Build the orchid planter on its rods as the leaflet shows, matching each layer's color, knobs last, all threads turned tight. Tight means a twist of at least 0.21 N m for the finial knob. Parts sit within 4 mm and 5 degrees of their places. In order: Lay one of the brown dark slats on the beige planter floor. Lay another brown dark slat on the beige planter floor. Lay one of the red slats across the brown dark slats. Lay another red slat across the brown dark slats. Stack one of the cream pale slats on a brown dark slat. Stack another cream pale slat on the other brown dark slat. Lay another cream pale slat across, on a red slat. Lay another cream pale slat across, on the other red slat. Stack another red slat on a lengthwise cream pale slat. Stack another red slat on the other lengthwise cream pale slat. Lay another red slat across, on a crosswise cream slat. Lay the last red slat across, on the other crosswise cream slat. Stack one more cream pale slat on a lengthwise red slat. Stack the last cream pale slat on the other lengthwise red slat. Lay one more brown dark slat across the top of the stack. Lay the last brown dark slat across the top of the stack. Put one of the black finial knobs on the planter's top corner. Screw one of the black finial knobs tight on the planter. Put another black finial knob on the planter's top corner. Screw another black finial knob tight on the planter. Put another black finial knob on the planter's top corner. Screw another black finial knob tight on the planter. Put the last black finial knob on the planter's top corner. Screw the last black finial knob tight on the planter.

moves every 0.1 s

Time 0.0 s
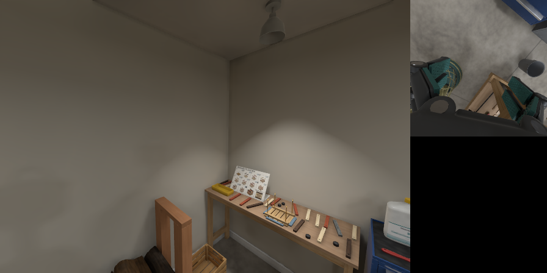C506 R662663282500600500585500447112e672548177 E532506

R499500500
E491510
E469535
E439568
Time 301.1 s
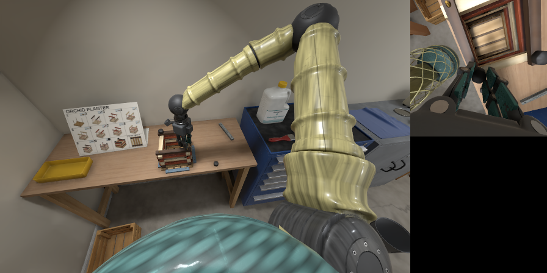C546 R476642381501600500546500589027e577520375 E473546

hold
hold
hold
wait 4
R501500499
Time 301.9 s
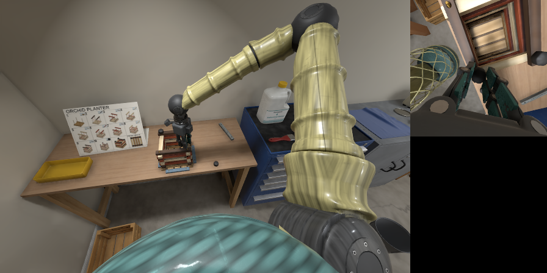C546 R476642381501600500546500589027e576520375 E473546

R502500497
R503500496
R504500496
R504501496
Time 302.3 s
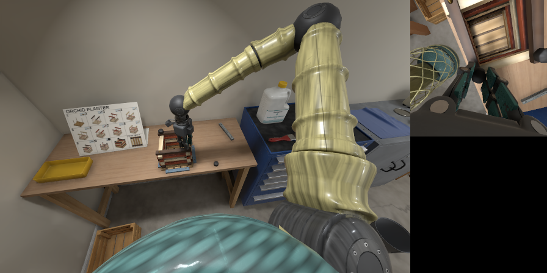C546 R477642380500600500546499589027e578520375 E473546

R504502496
R503503497
R502503498
R501504498
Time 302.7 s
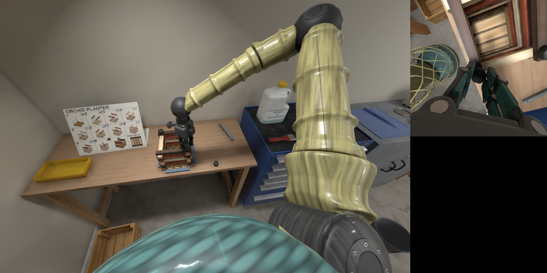C546 R478643379501600500546499589027e579520375 E473546

R500505499
R500506500
R500506500
R499505500
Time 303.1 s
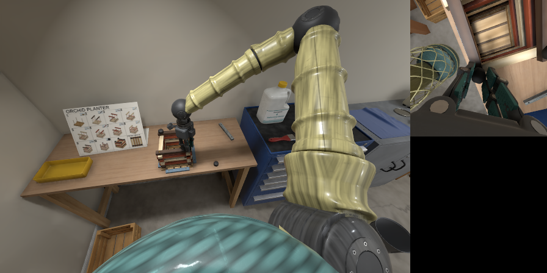C546 R479645378501600500546500589027e578521375 E473546

R500500500
hold
hold
hold
R499500500
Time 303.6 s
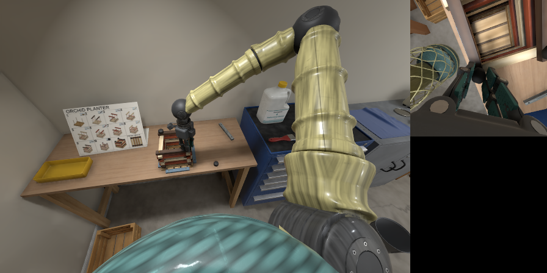C546 R479645379500600500546500589026e578521375 E473546

hold
R499500500500503500500
R499500500500521500500
R499500500500541500500
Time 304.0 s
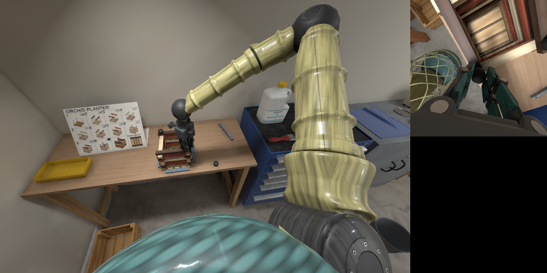C546 R479645378500600500564500577026e577521375 E473546

R499501500500550500500
R499501500500551500500
R499501500500551500500
R500501500500552500500
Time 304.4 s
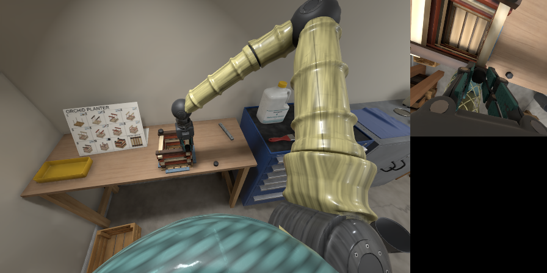C546 R478645378500600500599500511026e575517374 E473546

R500501500500552500500
R500501500500552500500
R500501500500552500500
R500501500500553499500e483483494
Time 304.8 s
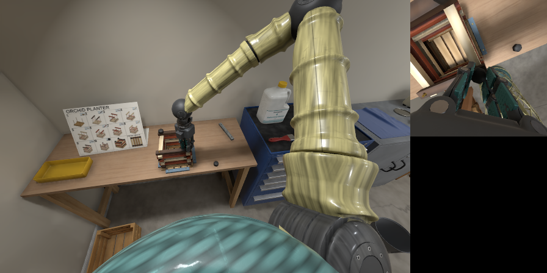C546 R478645378500600499578500438026e571512372 E473546

R500501500500554499500
R500501500501555499500
R501501500501554499500
R501501501500554499500e478481490
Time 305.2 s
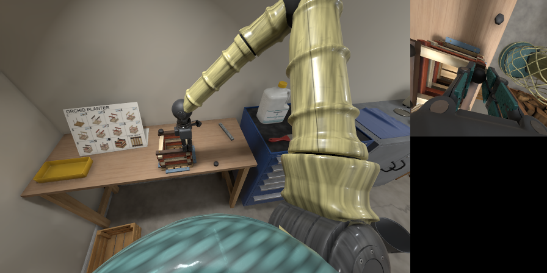C546 R478646378500600500509500400026e564504369 E473546

R501501501500554500500
R501501500501556500500
R501501500500556499500e468477485
R501501501500557499500
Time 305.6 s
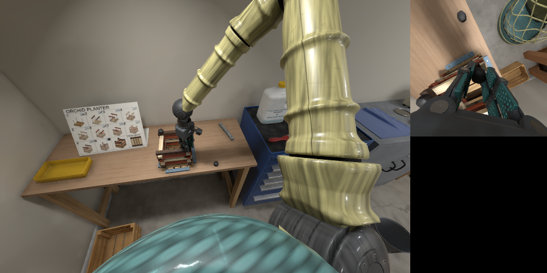C546 R478646378499600499432499427026e553495364 E473546

R501501501501556499500
R501501501501557499500
R501501501500557499500e457479479
R501501501501557499500
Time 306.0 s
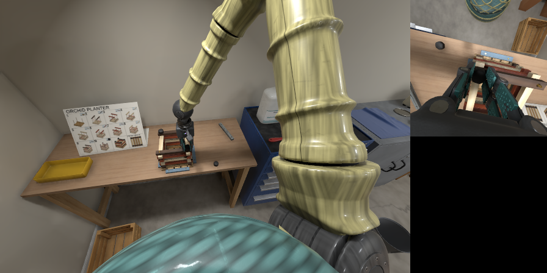C546 R478646378499600500400499503026e537486356 E473546

R501501501501556499500
R501501501500557499500
R501501501500557499500
R501501501500556499500
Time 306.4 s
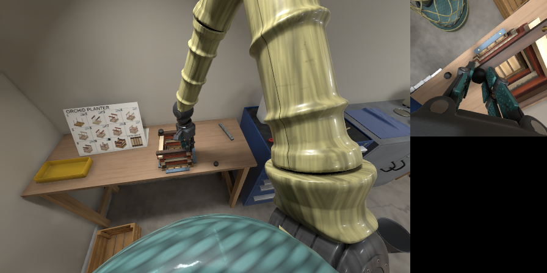C546 R478646378499600500437499577026e522480348 E473546

R500500502500554499500
R500500502501536499500
R500500501500514499500
hold
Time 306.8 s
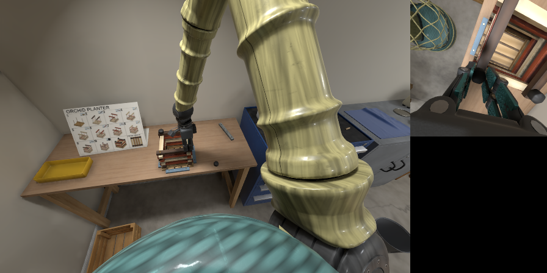C546 R479646379500600500475500597026e513479343 E473546

hold
hold
R500500500500500500500
hold
hold
hold
R500500500500500500500
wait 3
R500500500500500500513
R500500500500499500500
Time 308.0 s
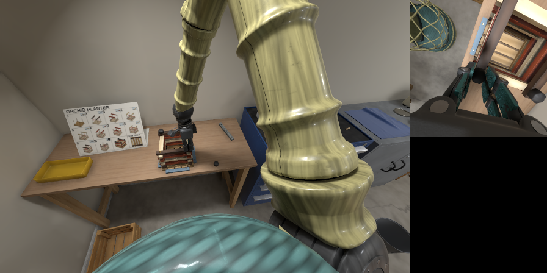C546 R479646378499600500476500597026e513479343 E473546

Re503501503
R499500500500499499500
hold
hold
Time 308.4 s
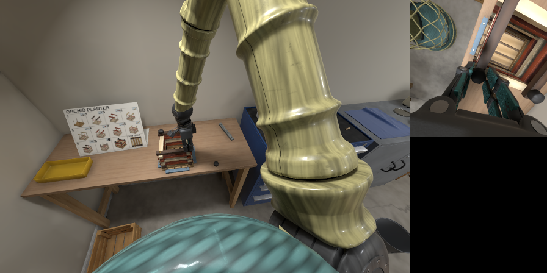C546 R478646378500600500474500597038e513479343 E473546

R500500500
hold
hold
hold
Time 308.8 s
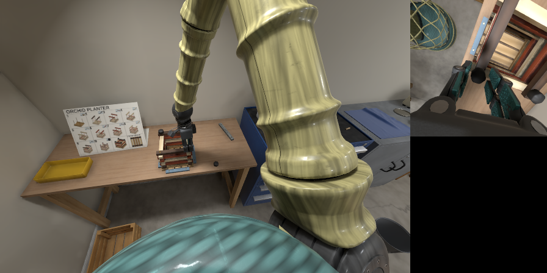C546 R478646378500600500474500597039e513479343 E473546

hold
hold
hold
hold
R500500499500476500500
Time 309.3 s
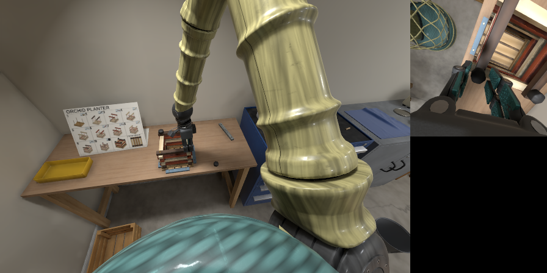C546 R478646378500600500474500597039e513479343 E473546

R499500499500452500500
R500500500499444500500
R500500500499443500500
R500500500499444500500
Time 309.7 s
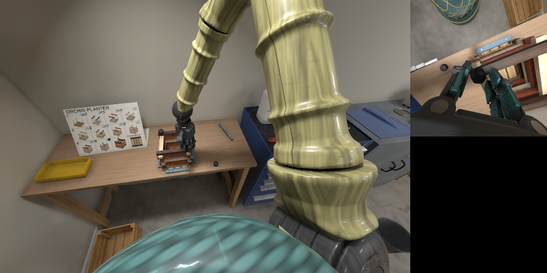C546 R478646378500600500409500541039e527482351 E473546

R499501499500443500500e538515521
R499500499500444501500
R499500499499443500500e538520520
R500500499499444500500
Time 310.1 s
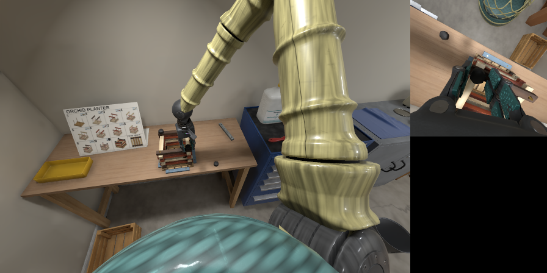C546 R478646379500600500405500468039e544490360 E473546

R499501499500444500500
R499500499500444501500e531522516
R499500499499444501500
R500500499500445500500
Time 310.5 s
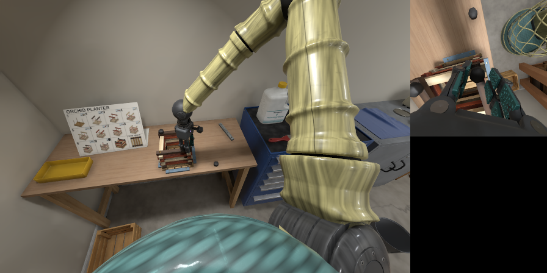C546 R478646379500600500471500404039e558500367 E473546

R500501500500445500500e521520510
R499500500500446500500
R499500499500447500500
R499500499500447500500
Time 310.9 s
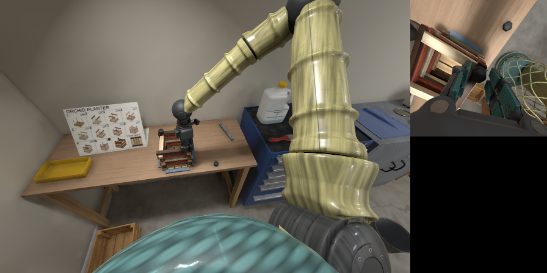C546 R479646379500600500541500409039e567508371 E473546

R500500499499448500500
R500500500499448500500e511513505
R499500499500448500500
R499500499500448500500
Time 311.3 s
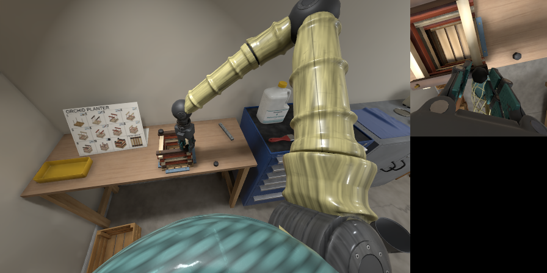C546 R478646378500600500596500473039e572514373 E473546

R499500499500449500500
R500500500500449500500
R500500500500449500500
R500500499500449500500
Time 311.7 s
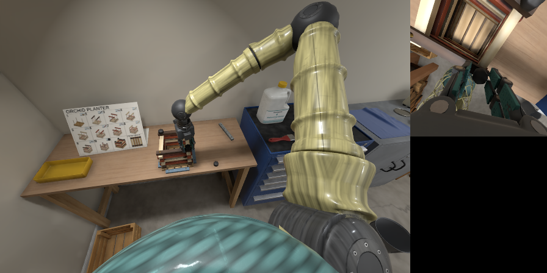C546 R478646379500600500592499539039e576519375 E473546

R499500499500448500500
R499500500500450500500
R499500500500465500500
hold
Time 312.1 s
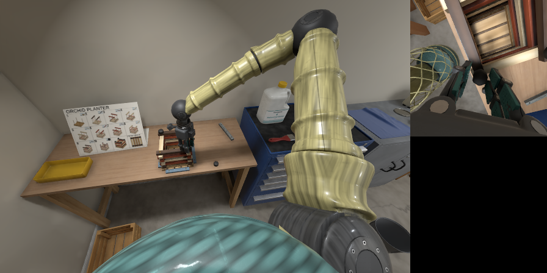C546 R478646378500600500545499589039e578523376 E473546

hold
R500499499500500500500
hold
hold
hold
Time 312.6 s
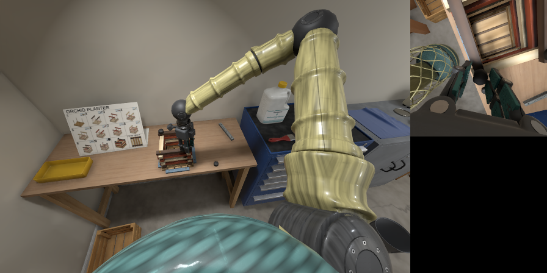C546 R479646378500600500545499589039e579523376 E473546

hold
hold
R501500501500500500460
R502500502500504500500
R501500502500522500500
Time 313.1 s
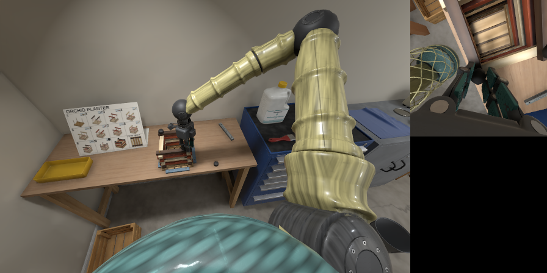C546 R479646379500600500551500586027e579523376 E473546

R500500500500541500500
R500501500500550500500
R500501500500552500500
R499501500500552500500
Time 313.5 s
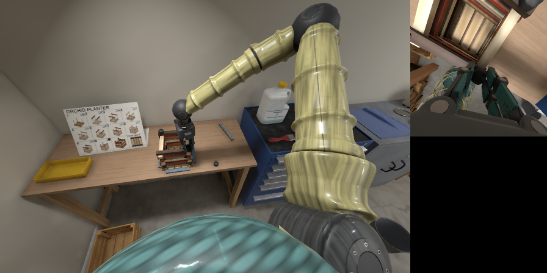C546 R479646379500600500596500530026e577520375 E473546

R499501499500552500500e489487496
R499501499500551500500
R499501499500551500500
R499501499500551500500
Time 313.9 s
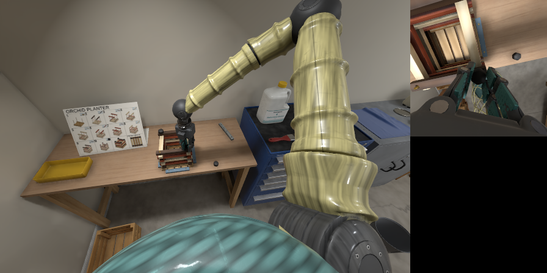C546 R479646379500600500589500455026e573515373 E473546

R499501499500552500500
R499501499500552500500
R499501499500552500500
R499501499500553499500e481482493
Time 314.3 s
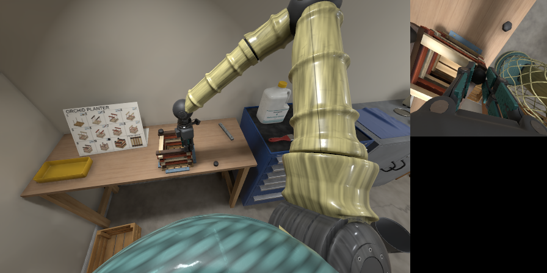C546 R479646379500600500540500408026e568509371 E473546

R499501499500554499500
R499501499500554499500
R499501499500554500500
R499501499500555500500e472478488
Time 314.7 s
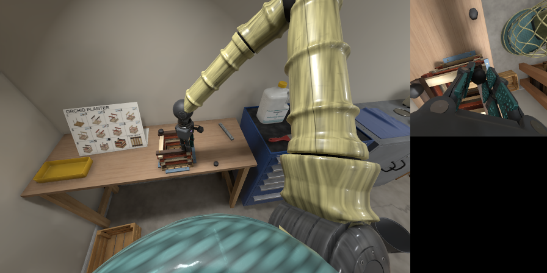C546 R479646379499600500461499408026e560501367 E473546

R499501499500555499500
R499501500500556499500
R499501500500557499500
R499501500500557499500
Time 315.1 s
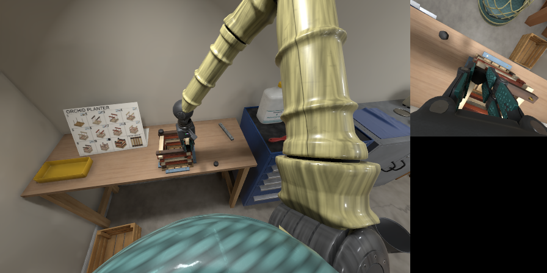C546 R479647379499600500405499468026e547492361 E473546

R499501500500557499500e458479479
R500501500501557499500
R500501500501556499500
R500501500500556499500
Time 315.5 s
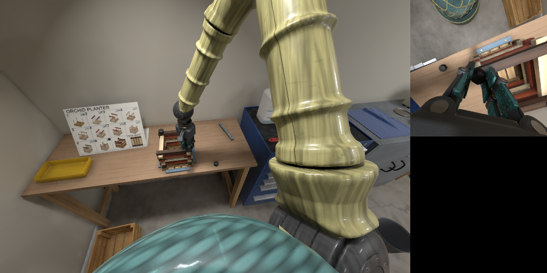C546 R479647378499600500413499550026e531483353 E473546

R500501500500556499500
R500501500500556499500
R500500500500540499500
R500500500500517499500
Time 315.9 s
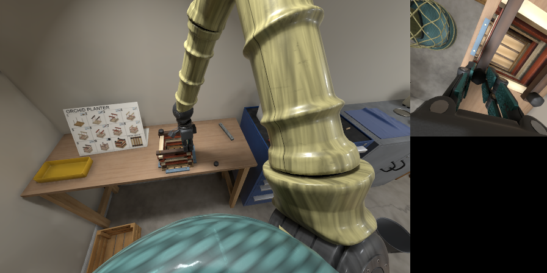C546 R479647378500600500473500596026e518480346 E473546

hold
hold
R500500500500476500513
R500501500500452500500e524506514
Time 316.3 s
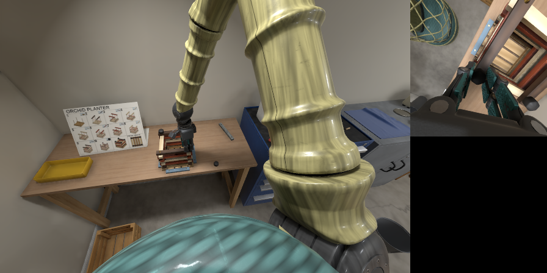C546 R479647378500600500462500592027e519480347 E473546

R501501500500443500500
R500500500500443500500
R500500499500444500500
R500500499500444500500e539517522
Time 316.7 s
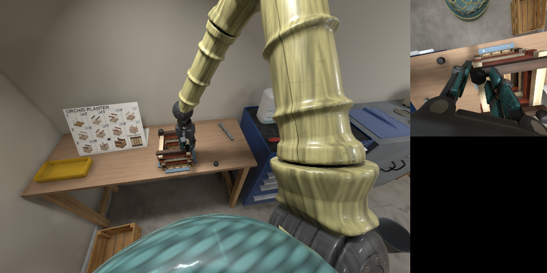C546 R479647378500600500402500522040e534485355 E473546

R500500500499443500500
R499500500499443500500e538521520
R500500500500443500500
R499500499500444500500
